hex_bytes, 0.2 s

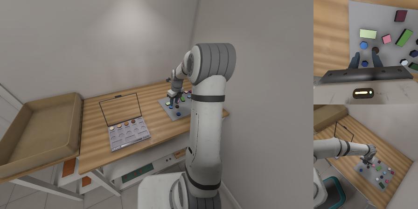R 123 544 592, -1 100 1, 79 1 61, 37. Base. Camera 1408, 0 69 73, 100 0 0

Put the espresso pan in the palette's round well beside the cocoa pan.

7BF9278977F77EE7D6AAA800800800
